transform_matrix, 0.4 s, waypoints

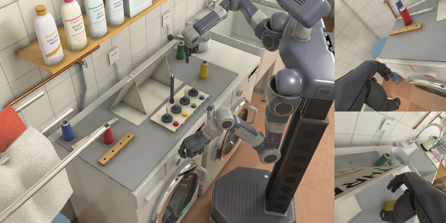R 489 -326 168, -1 1 -100, 4 -100 -1, 51, tips 15 14 124, 23 80 125, 7 80 125, -10 40 66, -22 40 59. L 390 281 111, 0 0 -100, -94 -34 0, 51, tips 15 -14 124, 24 -80 125, 7 -80 125, -10 -40 66, -21 -39 60. Base. Camera 339 1181 1229, 12 -71 -70, -98 -17 0
right matrix: 0.999 0.037 -0.008 0.489 0.037 -0.999 0.005 -0.326 -0.008 -0.006 -1.000 0.168; gripper: 0.051; thumb: 0.015 0.014 0.124; index: 0.023 0.080 0.125; middle: 0.007 0.080 0.125; ring: -0.010 0.040 0.066; little: -0.022 0.040 0.059
left matrix: 0.343 -0.939 -0.001 0.390 -0.939 -0.343 -0.004 0.281 0.004 0.002 -1.000 0.111; gripper: 0.051; thumb: 0.015 -0.014 0.124; index: 0.024 -0.080 0.125; middle: 0.007 -0.080 0.125; ring: -0.010 -0.040 0.066; little: -0.021 -0.039 0.060
base: 0.000 0.000 0.000

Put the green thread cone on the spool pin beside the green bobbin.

right matrix: 0.998 0.058 -0.005 0.534 0.058 -0.998 -0.001 -0.481 -0.005 0.001 -1.000 0.152; middle: 0.006 0.079 0.125; ring: -0.010 0.040 0.065
left matrix: 0.343 -0.939 -0.001 0.390 -0.939 -0.343 -0.003 0.281 0.003 0.002 -1.000 0.111; gripper: 0.050
